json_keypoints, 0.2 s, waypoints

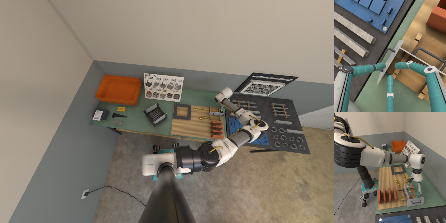R 488 -637 894, -7 -33 -94, 17 93 -34, 26, tips 0 -19 199, 17 9 199, -17 10 200. Base. Camera 35 -16 1975, 39 -2 -92, -7 -100 -1
{"arm": {"points": [496.2, -596.6, 1007.0, 484.4, -657.7, 901.9, 492.0, -615.6, 886.4], "thumb": [0.0, -18.8, 199.4], "index": [16.6, 9.4, 199.5], "middle": [-16.8, 10.0, 199.6]}, "base": [0.0, 0.0, 0.000]}

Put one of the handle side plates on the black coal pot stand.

{"arm": {"points": [494.0, -609.2, 971.2, 481.5, -669.5, 865.8, 489.4, -627.4, 850.5], "thumb": [0.0, -18.1, 199.3], "index": [16.7, 10.1, 200.0], "middle": [-16.4, 10.2, 199.8]}, "base": [0.1, 0.0, 0.000]}
